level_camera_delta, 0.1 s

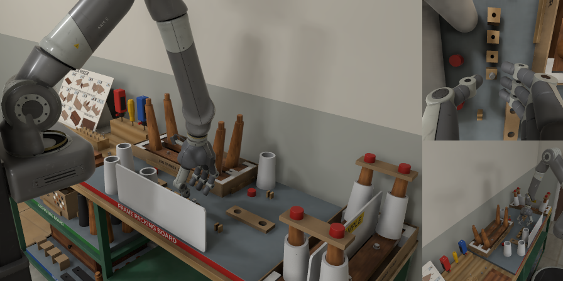R -55 627 1104, -8 98 17, 69 -7 72, 32, tips 0 -31 176, 30 24 178, 0 25 178, -30 25 178. Base. Camera 1515, 0 39 92, 100 0 0

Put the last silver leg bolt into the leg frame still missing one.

R501503499500500500497t500502500i500499500m500499500r500499500 B500500500
